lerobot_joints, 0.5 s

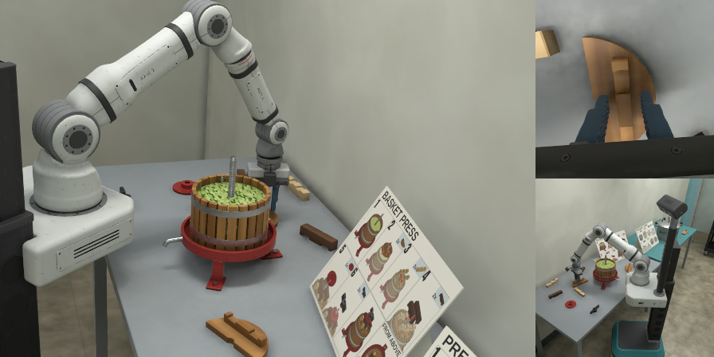R joints 17 53 96 0 32 -59, 601 -167 792, 0 0 -100, 67 -74 0, 34. Torso joints 530. Base. Camera -878 -1116 1629, 77 50 -39, 57 -82 8
{"j1.pos": 17.1, "j2.pos": 53.0, "j3.pos": 95.6, "j4.pos": 0.0, "j5.pos": 31.7, "j6.pos": -59.3, "grip.pos": 31, "t1.pos": 530.4, "forward.pos": 0.0, "left.pos": 0.0, "turn_left.pos": 0.0}

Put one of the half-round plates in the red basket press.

{"j1.pos": 17.1, "j2.pos": 54.3, "j3.pos": 95.1, "j4.pos": -0.1, "j5.pos": 30.8, "j6.pos": -59.2, "grip.pos": 0, "t1.pos": 530.4, "forward.pos": -0.1, "left.pos": 0.0, "turn_left.pos": 0.0}
